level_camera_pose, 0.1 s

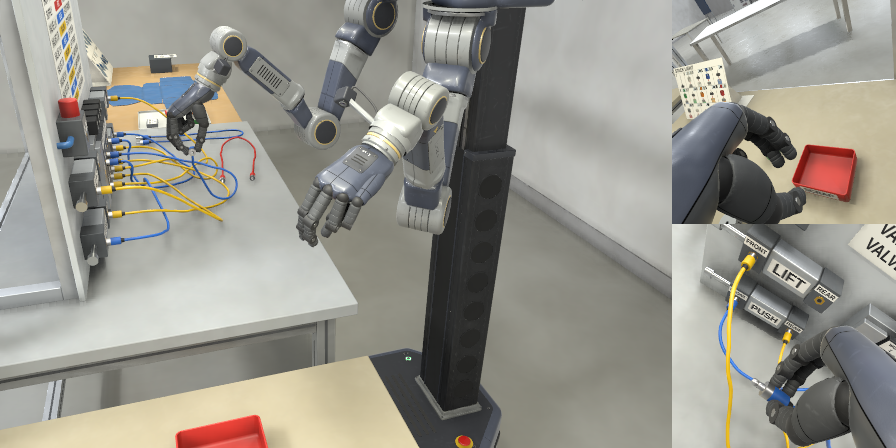R -313 434 1234, 10 99 -10, -96 7 -28, 9, tips 16 37 123, 23 61 125, 6 60 124, -10 43 56, -22 42 51. L -22 389 748, -33 94 -2, 55 21 81, 27, tips 15 -26 124, 23 -68 125, 6 -68 126, -10 -41 66, -22 -39 60. Base. Camera 1492, 0 45 89, 100 -1 0
R422609558510599490404507472009t500500500i500500500m500500500r500500500l500500500 L494597437467594498555521581027t500500500i500500500m500500500r500500500l500500500 B500500500

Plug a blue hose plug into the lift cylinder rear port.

R421609558510599490404507472000t501521491i499489496m499488494l501499500 L494598436467594498555521581027
